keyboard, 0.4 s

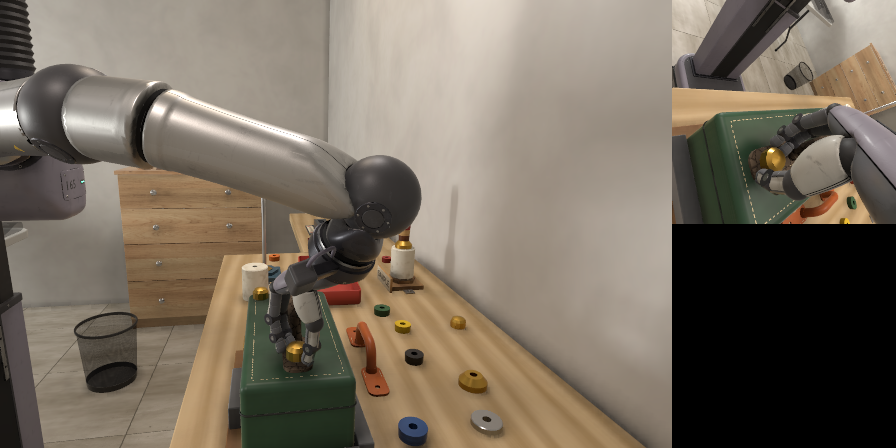R -38 227 405, 0 100 1, -69 0 73, 24, tips 13 21 105, 20 57 105, 6 58 106, -8 34 55. Base. Camera 1168, 0 21 98, 100 -2 0

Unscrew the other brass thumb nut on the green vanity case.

-
